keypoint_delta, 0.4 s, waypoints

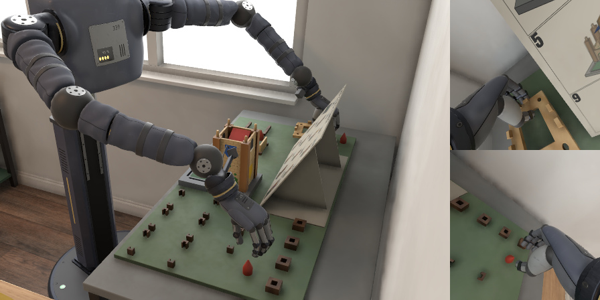R 69 680 805, 0 100 0, 91 0 -41, 34, tips 15 22 125, 21 71 125, 4 72 125, -12 72 122, -28 73 109. L 376 730 1476, 2 100 -1, -94 2 35, 21, tips 16 -22 125, 21 -59 126, 4 -58 126, -12 -58 122, -28 -54 109. Base. Camera 784, 1 48 88, 100 -2 0

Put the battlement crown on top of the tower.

R499500500497500503505500499t500500500i501499500m500500500r500500500l500500500 L492357491513499494485499504t500472492i499516494m500507497r500504498 B500500500
